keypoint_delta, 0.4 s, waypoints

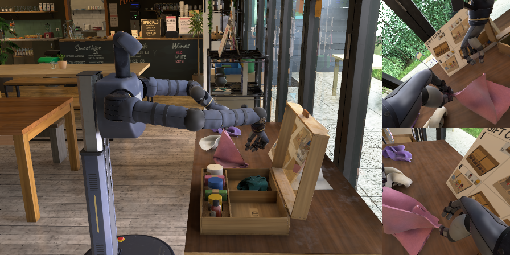R 269 635 1695, -43 88 18, 75 25 61, 22, tips 15 29 124, 24 65 125, 6 66 125, -10 40 66, -22 40 60. L 162 569 1828, 17 98 1, -98 18 -3, 0, tips 15 -37 126, 25 -48 125, 6 -53 127, -10 -43 56, -22 -41 51. Base. Camera 743, 0 30 95, 100 2 0

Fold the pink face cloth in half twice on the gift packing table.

R495536510477484494478491505t500500500i500500500m500500500r500500500l500500500 L500500500t502474490i496510496m499514493r500500500l500500500 B500500500
